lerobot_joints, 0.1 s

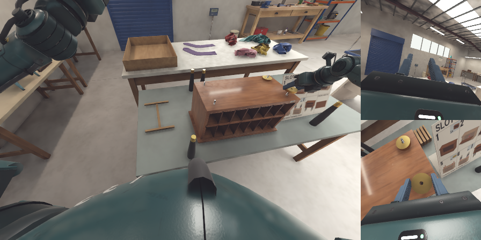R joints 86 53 -88 55 90 -48 -1, 682 -468 298, 63 4 -78, 4 -100 -1, 51. L joints 73 68 -53 128 -10 -50 85, 521 260 667, 89 -9 46, -10 -100 0, 42. Torso joints 374. Base. Head 7 49. Camera 107 10 639, 66 8 -75, 12 -99 0
{"right_j1.pos": 85.7, "right_j2.pos": 53.2, "right_j3.pos": -88.1, "right_j4.pos": 55.0, "right_j5.pos": 90.0, "right_j6.pos": -48.3, "right_j7.pos": -0.9, "right_grip.pos": 47, "left_j1.pos": 73.2, "left_j2.pos": 67.8, "left_j3.pos": -52.7, "left_j4.pos": 128.2, "left_j5.pos": -9.7, "left_j6.pos": -49.7, "left_j7.pos": 84.6, "left_grip.pos": 38, "t1.pos": 374.2, "forward.pos": 0.0, "left.pos": 0.0, "turn_left.pos": 0.0, "pan.pos": 7.1, "tilt.pos": 48.7}

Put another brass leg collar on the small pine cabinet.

{"right_j1.pos": 85.3, "right_j2.pos": 53.4, "right_j3.pos": -88.2, "right_j4.pos": 55.6, "right_j5.pos": 89.7, "right_j6.pos": -47.8, "right_j7.pos": -0.5, "right_grip.pos": 38, "left_j1.pos": 73.2, "left_j2.pos": 67.9, "left_j3.pos": -52.7, "left_j4.pos": 128.3, "left_j5.pos": -9.7, "left_j6.pos": -49.7, "left_j7.pos": 84.6, "left_grip.pos": 38, "t1.pos": 374.2, "forward.pos": 0.1, "left.pos": -0.1, "turn_left.pos": 0.0, "pan.pos": 7.1, "tilt.pos": 48.7}
